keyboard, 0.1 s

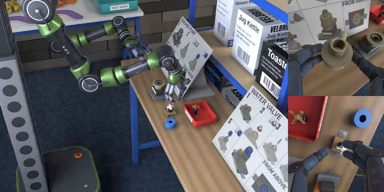R 139 969 1342, -2 98 -17, -77 -12 -63, 26, tips 0 -22 146, 12 21 146, -12 21 146. L 12 927 1665, 77 59 -25, -31 0 -95, 48, tips 0 34 145, 12 -31 146, -12 -31 146. Base. Camera 1904, -1 58 82, 100 1 0

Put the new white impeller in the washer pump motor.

R> a4 f2 w1 e1 L> x15
